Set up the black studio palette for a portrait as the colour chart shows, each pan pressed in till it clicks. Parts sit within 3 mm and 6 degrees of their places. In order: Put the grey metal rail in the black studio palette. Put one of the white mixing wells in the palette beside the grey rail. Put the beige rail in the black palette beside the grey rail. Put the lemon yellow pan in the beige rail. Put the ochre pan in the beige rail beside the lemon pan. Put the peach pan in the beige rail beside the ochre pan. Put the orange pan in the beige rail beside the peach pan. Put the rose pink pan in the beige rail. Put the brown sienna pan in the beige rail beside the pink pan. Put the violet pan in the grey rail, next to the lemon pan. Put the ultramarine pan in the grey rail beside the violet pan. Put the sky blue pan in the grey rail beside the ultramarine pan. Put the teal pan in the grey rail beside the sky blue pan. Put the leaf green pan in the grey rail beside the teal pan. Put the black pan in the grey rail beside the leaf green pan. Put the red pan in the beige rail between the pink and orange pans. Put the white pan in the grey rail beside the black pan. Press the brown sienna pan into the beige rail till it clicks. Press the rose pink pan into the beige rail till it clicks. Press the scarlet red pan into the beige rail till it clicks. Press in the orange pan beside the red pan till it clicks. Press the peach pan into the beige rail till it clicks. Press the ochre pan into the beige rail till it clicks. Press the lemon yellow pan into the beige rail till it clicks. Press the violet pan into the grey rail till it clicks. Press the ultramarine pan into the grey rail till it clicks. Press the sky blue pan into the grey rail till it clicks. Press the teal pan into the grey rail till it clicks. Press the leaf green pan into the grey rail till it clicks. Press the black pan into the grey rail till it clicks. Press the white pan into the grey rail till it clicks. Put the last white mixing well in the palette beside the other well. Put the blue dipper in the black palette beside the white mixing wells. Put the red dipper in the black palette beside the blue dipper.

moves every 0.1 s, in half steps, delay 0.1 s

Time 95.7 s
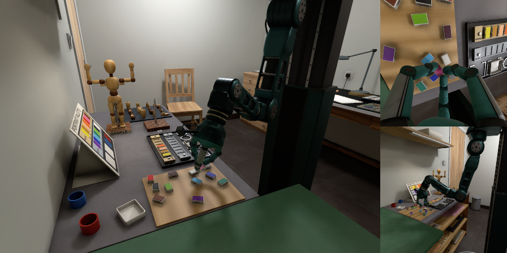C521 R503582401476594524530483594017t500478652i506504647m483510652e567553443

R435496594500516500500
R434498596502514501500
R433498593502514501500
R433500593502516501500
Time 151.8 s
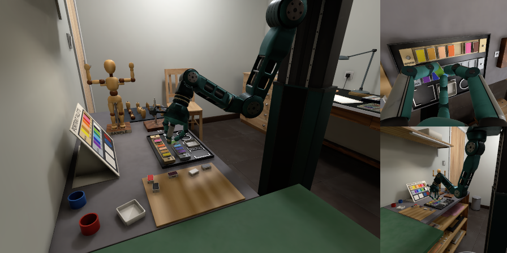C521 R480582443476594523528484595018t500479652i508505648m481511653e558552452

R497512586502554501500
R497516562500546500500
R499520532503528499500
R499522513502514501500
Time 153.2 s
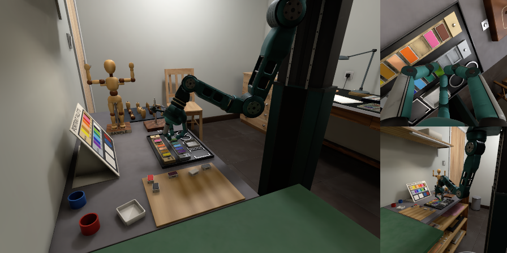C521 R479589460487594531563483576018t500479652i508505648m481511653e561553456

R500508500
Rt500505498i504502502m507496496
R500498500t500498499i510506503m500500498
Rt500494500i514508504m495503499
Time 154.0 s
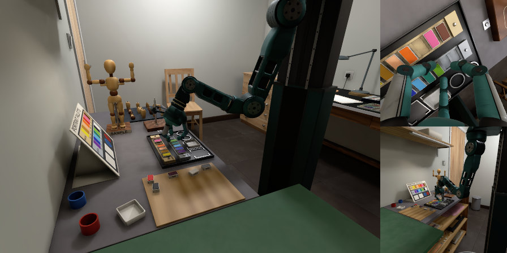C521 R480589460487594531563483576037t500473652i523513652m477514652e561553456

hold
hold
R501482498500498500500
R501466494500492500500
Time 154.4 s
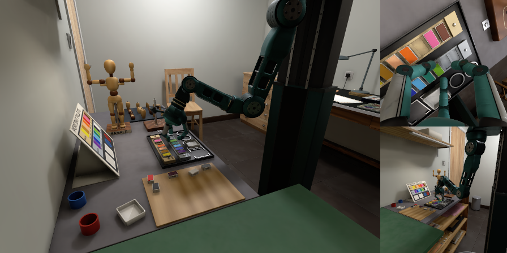C521 R480588460487594531562483576038t500472652i523513652m476514652e560553456

R498464475500476500500
R496474455501458498500
R493482425501442498500
R492488403500434500500
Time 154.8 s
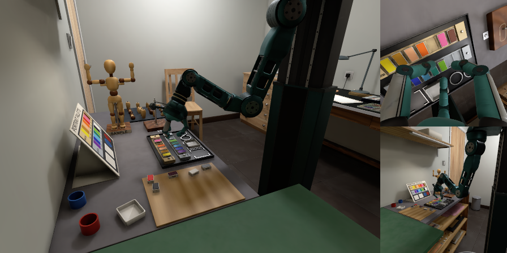C521 R478582451479594527540483590038t500472652i523514652m476514652e557552455

R491496389500432500500
R490500387500434500500
R489502386498438499500
R489504386498440499500
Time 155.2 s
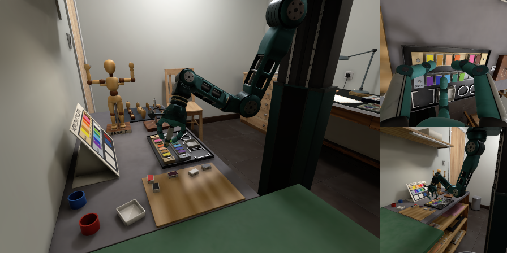C521 R476582428469594515495482598038t500472652i523514652m476514652e553550449

R490506387498444499500
R490506387498446499500
R489506386498450499500
R489508386500452500500
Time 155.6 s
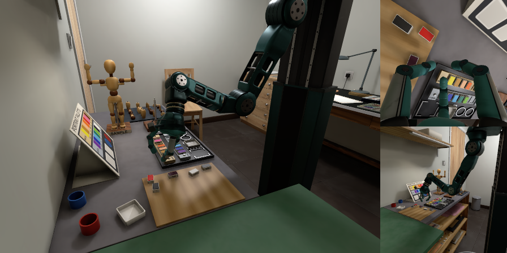C521 R474583407466594504462483591038t500472652i523514652m476514652e547547444

R490510393500460500500
R491508400498466499500
R492504422498476499500
R495502446497484501500
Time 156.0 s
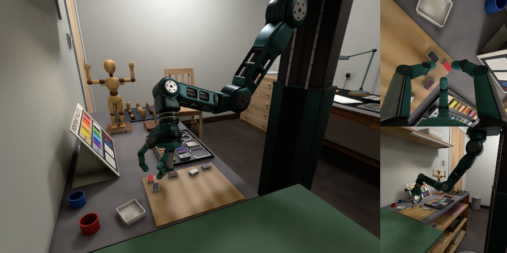C521 R472585384467594494438483576038t500472652i523514652m476514652e537539432

R497502472
hold
R499500502500500500500
hold
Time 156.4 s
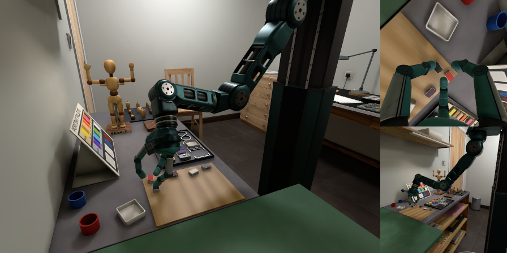C521 R471585380467594492435483574038t500472652i523514652m476514652e536537430

hold
hold
R498518499
R497534501500502500500t500502500i498499500m502499500
R497534501t500504500i497498500m506496500
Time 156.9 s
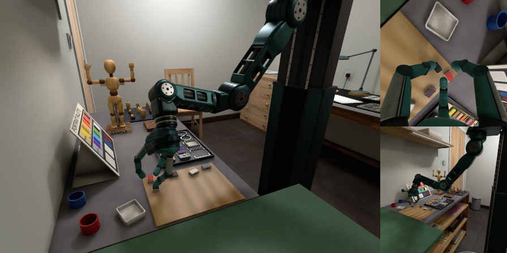C521 R471587380467594493435483575038t500472652i523514652m476514652e536537430

R500520500t500504500m504498500
Rt500504500i496498500m504498500
Rt500504500m504498500
Rt500504500i496498500
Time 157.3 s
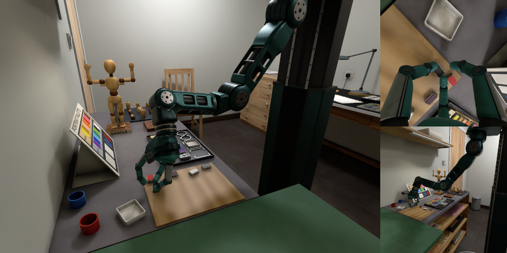C521 R471591380467594493436483575029t500477652i520511652m481511652e536538430

Rt500501500i499500500m501499500
Rt500503498i496498498m505497497
Rt500506497i493496496m509495495
Rt500508496i491495495m511494494
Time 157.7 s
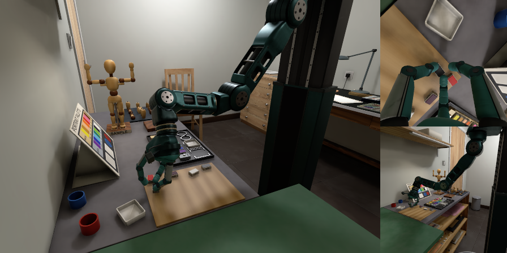C521 R471591380467594493436483575024t500478652i516509651m482510652e536538430

Rt500508497i494496497
hold
hold
R499484502500502500500
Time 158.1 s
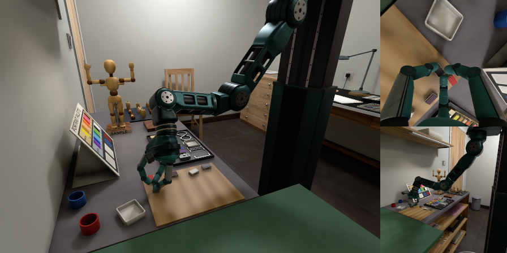C521 R471591380467594493436483575019t500478652i509505647m482510652e536538430

R499470506500506500500
R500466524500518500500
R504472550500532500500
R506478581500544500500
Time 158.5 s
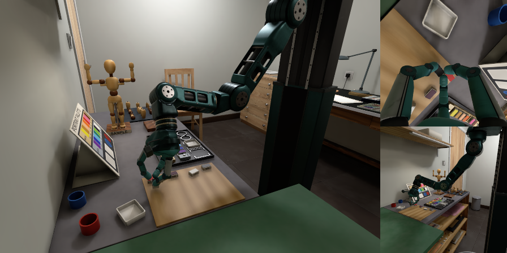C521 R471586384466594496443483580018t500478652i509505647m482510652e538540432

R507484604500550500500
R509488615500550500500
R508492617500550500500
R506496616502548501500
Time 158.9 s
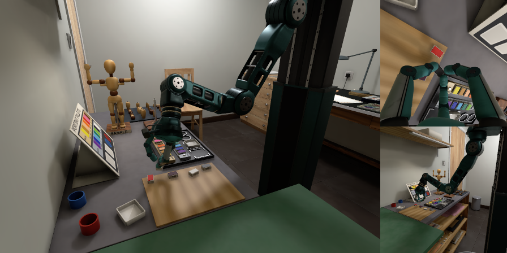C521 R473582405467594507473484595018t500478652i509505647m482510652e546546442

R507498614503548499500
R506498616501548498500
R507500614500548500500
R506502616502548501500
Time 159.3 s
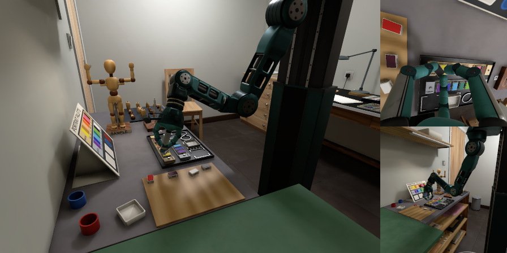C521 R474582429471594517506484598018t500478652i509505647m482510652e552550450

R508504617502550501500
R507506614502550501500
R507510610502550501500
R504514596502548501500
